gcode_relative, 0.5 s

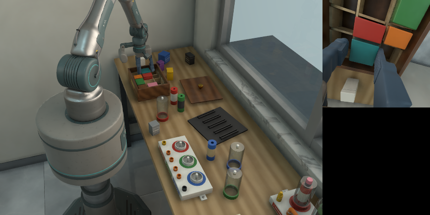R 257 500 64, -1 0 -100, -98 -22 1, 57. Base. Camera 249 -1014 1000, 6 78 -62, 100 -9 -1

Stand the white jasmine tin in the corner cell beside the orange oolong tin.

G91 G1 X-2.3 Y6.5 Z34.4 A-0.2 B0.3 C0.0 S53.3
